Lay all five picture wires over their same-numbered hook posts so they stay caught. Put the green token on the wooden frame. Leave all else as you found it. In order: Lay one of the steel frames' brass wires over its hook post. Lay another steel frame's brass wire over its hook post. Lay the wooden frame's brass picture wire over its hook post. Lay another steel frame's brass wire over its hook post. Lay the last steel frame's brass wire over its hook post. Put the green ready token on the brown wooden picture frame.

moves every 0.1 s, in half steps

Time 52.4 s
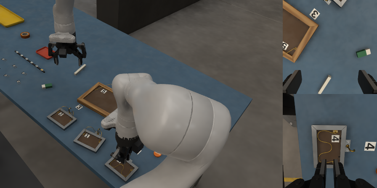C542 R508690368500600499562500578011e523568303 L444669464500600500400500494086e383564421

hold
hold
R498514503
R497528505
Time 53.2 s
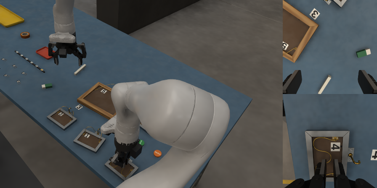C542 R507699369500600499562501578011e525571310 L444669464500600500400500494086e383564421

R497518500
R501512498
R500506500
hold
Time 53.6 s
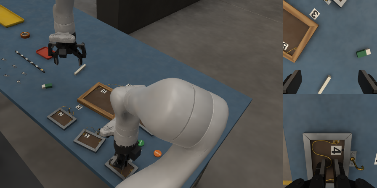C542 R507702369500600499562501578011e526572311 L444669464500600500400500494086e383564421

R500504500502500501489
hold
hold
hold
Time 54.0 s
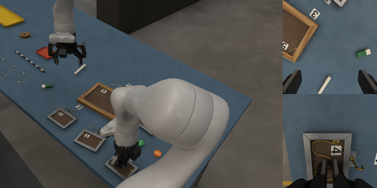C542 R507702369500600500562500578008e526572311 L444669464500600500400500494086e383564421

hold
hold
hold
R501500498
R500494500
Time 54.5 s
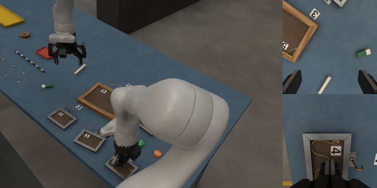C542 R507702369500600500562500578000e526572311 L444669464500600500400500494086e383564421

R503482502
R507468510
R513462516
R513464519
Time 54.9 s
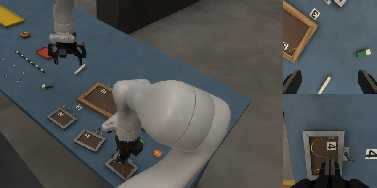C542 R509696371500600500562500578000e525571308 L444669464500600500400500494086e383564421

R508476513
hold
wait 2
R500500500
hold
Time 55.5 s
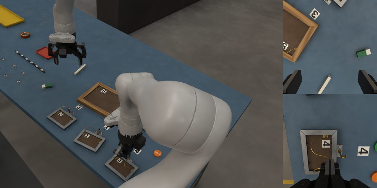C542 R510693373499600500562500578000e525571308 L444669464500600500400500494086e383564421

hold
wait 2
R510500514491500506500e530524526
R519502528481500513500
R529510535475500519500
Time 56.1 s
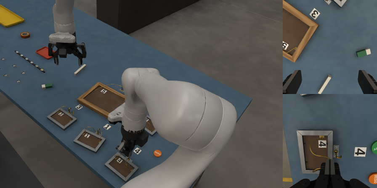C542 R512693376495600494562508578000e531575313 L444669464500600500400500494086e383564421

R527514534471500524500
R524522529468500524500
R517528522468500524500
R505532513468498524500
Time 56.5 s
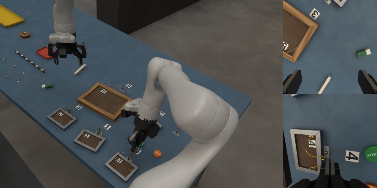C542 R516696382478594473558535574000e543593331 L444669464500600500400500494086e383564421

R507532505469500522510
R500520500480500515509
R500508500
hold
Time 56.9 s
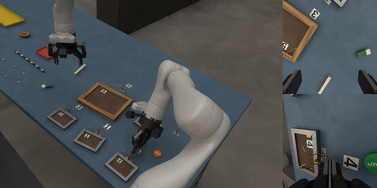C542 R517700382468586459553552567007e547606341 L444669464500600500400500494086e383564421

hold
hold
hold
hold
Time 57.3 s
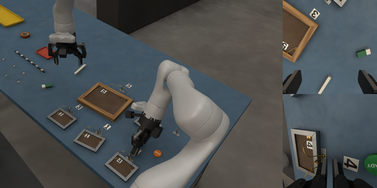C542 R517701382468586459553552567008e547606341 L444669464500600500400500494086e383564421

hold
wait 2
R502484501509500494500
R502470504516500487500
R504460505519500484500
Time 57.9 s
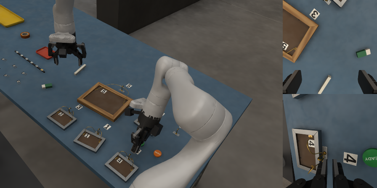C542 R517696383473590466556543571008e545600337 L444669464500600500400500494086e383564421

R506466509518500485500
R519468538520502485500
R530472572518502485500
R537482590518504485500
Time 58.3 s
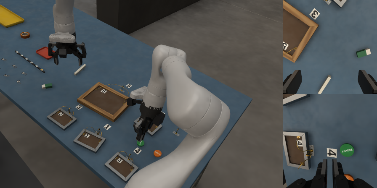C542 R522690394484596479561526575008e540593333 L444669464500600500400500494086e383564421

R540490592518504485504
R539498594519504484500
R537504590519504484500
R532508576519502484500
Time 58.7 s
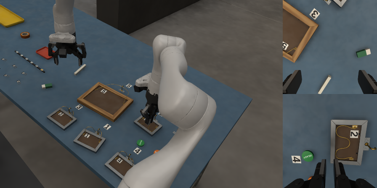C542 R531689414494600493565509575012e536597341 L444669464500600500400500494086e383564421

R524510559518502485500e494504508
R511508532511502491500
hold
hold
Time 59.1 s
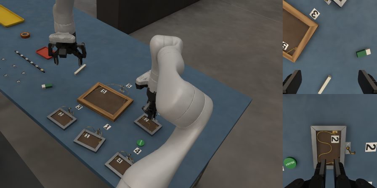C542 R533690419499600499566501575012e535598343 L444669464500600500400500494086e383564421

hold
R499512502501500498500
R498528503
R494538505
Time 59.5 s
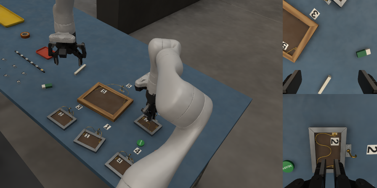C542 R533693420500600500566500575012e535598343 L444669464500600500400500494086e383564421

R495540504
R495534504
R498530499
R502520501
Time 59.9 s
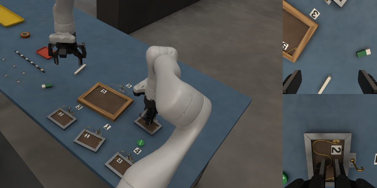C542 R532701420500600500566500575012e536601345 L444669464500600500400500494086e383564421

R502516501
hold
R501510498
R501510498500498500488
hold
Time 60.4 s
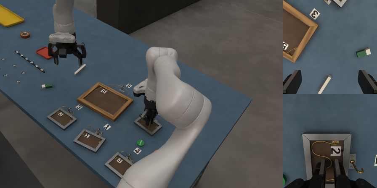C542 R532702421500600500566500575012e536601345 L444669464500600500400500494086e383564421

hold
hold
R501510498
hold
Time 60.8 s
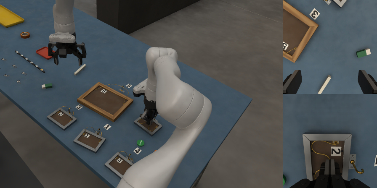C542 R532702421500600500565500576000e536601345 L444669464500600500400500494086e383564421

hold
R501502498
R501494498
R503482502
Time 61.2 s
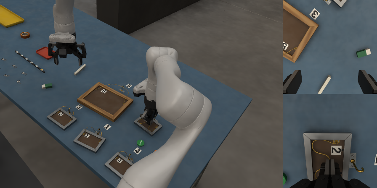C542 R532701420500600500565500576000e536601345 L444669464500600500400500494086e383564421

R507468507
R511460515
R513464519
R510478514
